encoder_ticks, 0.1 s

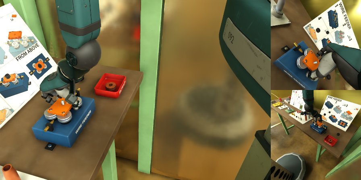R joints 41 70 108 -37 -22, 438 -329 82, -10 -22 -97, 92 -40 0, 42, tips 15 8 124, 15 86 126, 6 44 74. Torso joints 875. Base. Camera 294 201 523, -10 -79 -61, -99 13 0
2516,2842,3277,1629,1796,42,15,8,124,15,86,126,6,44,74,875,0,0,2048

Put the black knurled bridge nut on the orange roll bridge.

2517,2822,3292,1633,1796,42,15,7,124,15,87,126,6,44,74,875,0,0,2048
